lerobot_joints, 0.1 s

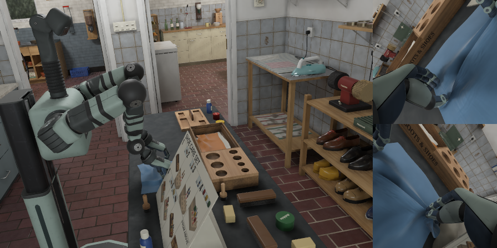R joints 119 12 38 133 51 40 21, 418 -126 36, 1 0 -100, 100 -2 1, 0, tips 14 36 105, 19 45 106, 2 40 104, -10 38 102. L joints 112 0 47 124 60 36 29, 416 48 20, 1 0 -100, -100 3 -1, 27, tips 13 -20 104, 17 -60 105, 3 -59 105, -10 -59 102. Torso joints 703. Base. Camera 359 -1210 728, 14 91 -39, 98 -19 -8
{"right_j1.pos": 119.2, "right_j2.pos": 12.3, "right_j3.pos": 38.2, "right_j4.pos": 132.5, "right_j5.pos": 50.7, "right_j6.pos": 39.8, "right_j7.pos": 20.6, "right_grip.pos": 0, "right_thumb_x.pos": 13.8, "right_thumb_y.pos": 36.0, "right_thumb_z.pos": 105.0, "right_index_x.pos": 18.8, "right_index_y.pos": 45.0, "right_index_z.pos": 106.4, "right_middle_x.pos": 1.8, "right_middle_y.pos": 40.4, "right_middle_z.pos": 104.0, "right_ring_x.pos": -10.2, "right_ring_y.pos": 37.9, "right_ring_z.pos": 102.3, "left_j1.pos": 112.2, "left_j2.pos": -0.1, "left_j3.pos": 47.3, "left_j4.pos": 124.0, "left_j5.pos": 59.8, "left_j6.pos": 36.4, "left_j7.pos": 28.5, "left_grip.pos": 34, "left_thumb_x.pos": 12.7, "left_thumb_y.pos": -19.5, "left_thumb_z.pos": 104.1, "left_index_x.pos": 17.5, "left_index_y.pos": -59.5, "left_index_z.pos": 105.0, "left_middle_x.pos": 3.2, "left_middle_y.pos": -58.8, "left_middle_z.pos": 104.8, "left_ring_x.pos": -10.3, "left_ring_y.pos": -59.4, "left_ring_z.pos": 102.4, "t1.pos": 703.3, "forward.pos": 0.0, "left.pos": 0.0, "turn_left.pos": 0.0}

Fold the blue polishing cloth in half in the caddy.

{"right_j1.pos": 119.2, "right_j2.pos": 12.3, "right_j3.pos": 38.2, "right_j4.pos": 132.6, "right_j5.pos": 50.8, "right_j6.pos": 39.8, "right_j7.pos": 20.6, "right_grip.pos": 0, "right_thumb_x.pos": 17.0, "right_thumb_y.pos": 70.3, "right_thumb_z.pos": 85.0, "right_index_x.pos": 15.0, "right_index_y.pos": 21.7, "right_index_z.pos": 94.6, "right_middle_x.pos": 4.0, "right_middle_y.pos": 33.1, "right_middle_z.pos": 99.6, "right_ring_x.pos": -10.2, "right_ring_y.pos": 38.6, "right_ring_z.pos": 102.3, "left_j1.pos": 111.6, "left_j2.pos": -0.9, "left_j3.pos": 47.1, "left_j4.pos": 124.3, "left_j5.pos": 60.4, "left_j6.pos": 37.1, "left_j7.pos": 29.9, "left_grip.pos": 34, "left_thumb_x.pos": 12.7, "left_thumb_y.pos": -19.6, "left_thumb_z.pos": 103.8, "left_index_x.pos": 17.4, "left_index_y.pos": -59.7, "left_index_z.pos": 105.0, "left_middle_x.pos": 3.2, "left_middle_y.pos": -58.2, "left_middle_z.pos": 104.2, "left_ring_x.pos": -10.4, "left_ring_y.pos": -59.6, "left_ring_z.pos": 102.5, "t1.pos": 703.3, "forward.pos": 0.0, "left.pos": 0.0, "turn_left.pos": 0.0}
